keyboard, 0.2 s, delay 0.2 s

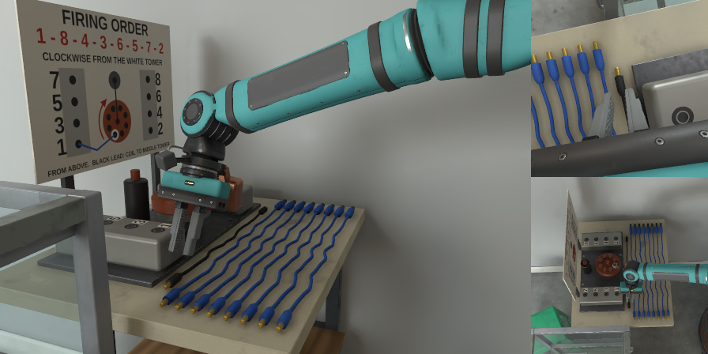R -140 281 696, -20 93 -31, -93 -9 35, 17. Camera 1142, 0 22 97, 100 0 0

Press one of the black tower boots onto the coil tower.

> a5 f20 s6
